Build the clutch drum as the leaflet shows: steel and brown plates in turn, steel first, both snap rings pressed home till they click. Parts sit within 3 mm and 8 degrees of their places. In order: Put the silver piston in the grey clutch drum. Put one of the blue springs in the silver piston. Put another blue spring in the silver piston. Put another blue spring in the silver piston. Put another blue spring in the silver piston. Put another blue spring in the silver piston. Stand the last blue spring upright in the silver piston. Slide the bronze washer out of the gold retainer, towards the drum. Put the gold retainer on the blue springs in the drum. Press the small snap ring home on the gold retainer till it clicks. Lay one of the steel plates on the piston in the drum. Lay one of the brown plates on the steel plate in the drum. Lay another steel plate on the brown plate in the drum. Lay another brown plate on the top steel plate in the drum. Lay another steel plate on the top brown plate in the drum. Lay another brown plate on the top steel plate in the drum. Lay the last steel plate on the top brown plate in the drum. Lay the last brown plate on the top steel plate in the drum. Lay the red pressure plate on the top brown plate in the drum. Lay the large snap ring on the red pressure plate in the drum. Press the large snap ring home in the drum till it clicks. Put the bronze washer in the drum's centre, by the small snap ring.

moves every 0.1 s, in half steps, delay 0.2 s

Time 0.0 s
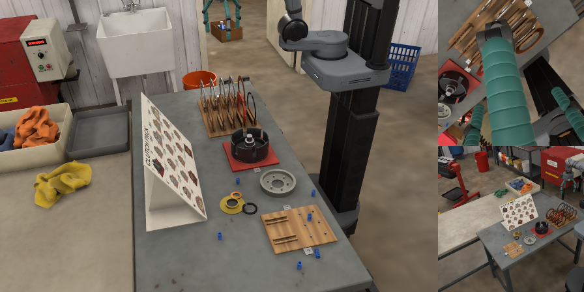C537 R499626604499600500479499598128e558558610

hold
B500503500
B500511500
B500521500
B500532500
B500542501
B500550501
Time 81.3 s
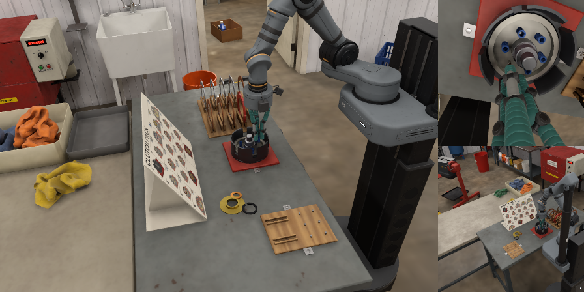C537 R526695519500600500405500531011e558573531

hold
hold
R500510498500498500500
R500520498
R498520500
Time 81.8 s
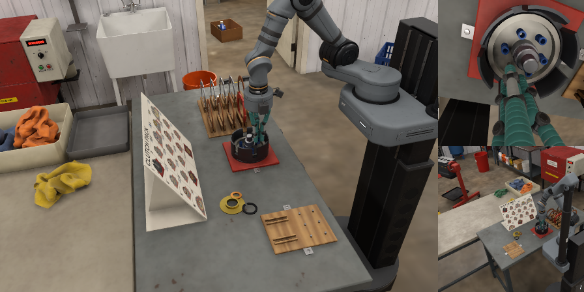C537 R525696519500600500405500531011e557574531

R498516500
R500514500
R502516500
R500514500
R500512500
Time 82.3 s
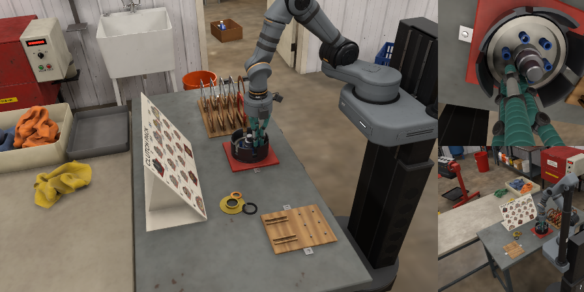C537 R526701518500600500405500530011e554576529

hold
R500502500
hold
hold
R500500500500500500508
hold
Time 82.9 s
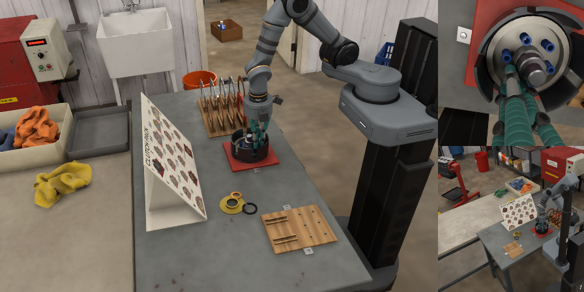C537 R525703518500600500405500530011e552578529

hold
hold
R500496500
R500478500
R500458498500500500506
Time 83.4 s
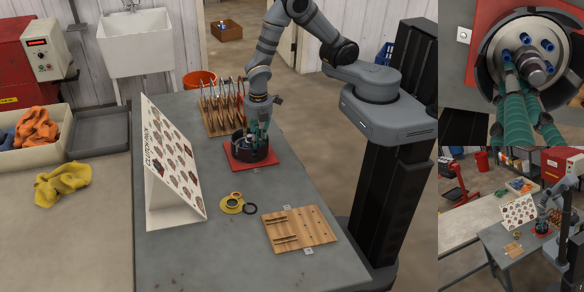C537 R525703518500600500405500531019e552578529

R497434493498504500500
R493422484498512500508
R479438451498518500500
R463466414498524500509
R453500391500530498500
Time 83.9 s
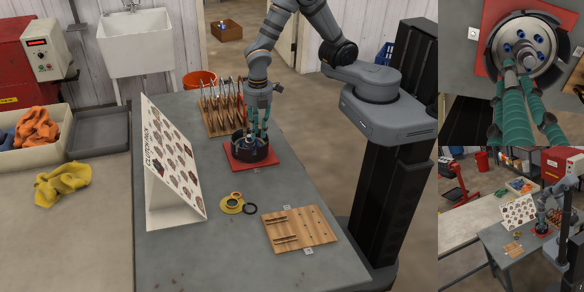C537 R524688516499600499407500536031e560570531

R452526389498534500509
R455540394498534502500
R456546398496532501507
R456552398496528501500e455558428
R458552400498526502500e464560432
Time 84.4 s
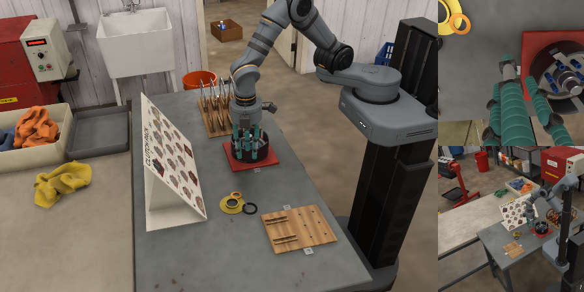C537 R513692487500600498421501561044e551576514

R465546418498518502500e470552441
R473536438497510504500
R484520466
R494508489
R498502500498500502500
